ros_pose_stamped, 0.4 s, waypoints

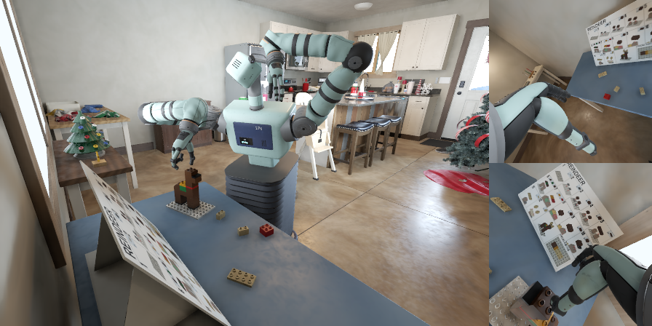R 556 -75 921, 1 0 -100, 100 -4 1, 40, tips 13 1 102, 13 71 95, 5 37 62. L 330 152 1136, 0 0 -100, -82 -57 0, 81, tips 13 10 103, 18 -89 104, 3 -90 105. Base. Camera 1114 412 1194, -85 -40 -34, -43 90 0
right_pose: {position: {x: 0.5562, y: -0.0749, z: 0.9206}, orientation: {x: 0.720, y: 0.694, z: 0.003, w: 0.003}}
right_gripper: {position: 0.0397}
right_thumb: {thumb_x: 0.0127, thumb_y: 0.0014, thumb_z: 0.1015}
right_index: {index_x: 0.0130, index_y: 0.0707, index_z: 0.0951}
right_middle: {middle_x: 0.0051, middle_y: 0.0366, middle_z: 0.0625}
left_pose: {position: {x: 0.3295, y: 0.1522, z: 1.1358}, orientation: {x: 0.885, y: -0.466, z: 0.000, w: 0.001}}
left_gripper: {position: 0.0806}
left_thumb: {thumb_x: 0.0127, thumb_y: 0.0103, thumb_z: 0.1033}
left_index: {index_x: 0.0178, index_y: -0.0890, index_z: 0.1043}
left_middle: {middle_x: 0.0034, middle_y: -0.0895, middle_z: 0.1052}
base: {forward: 0.0000, left: 0.0000, turn_left: 0.000}

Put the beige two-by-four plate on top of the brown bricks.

right_pose: {position: {x: 0.6400, y: -0.0713, z: 0.9042}, orientation: {x: 0.680, y: 0.733, z: 0.003, w: 0.001}}
right_gripper: {position: 0.0253}
right_thumb: {thumb_x: 0.0130, thumb_y: 0.0142, thumb_z: 0.0932}
right_index: {index_x: 0.0140, index_y: 0.0605, index_z: 0.0896}
right_middle: {middle_x: 0.0051, middle_y: 0.0366, middle_z: 0.0605}
left_pose: {position: {x: 0.3298, y: 0.1523, z: 1.1356}, orientation: {x: 0.885, y: -0.466, z: 0.000, w: 0.001}}
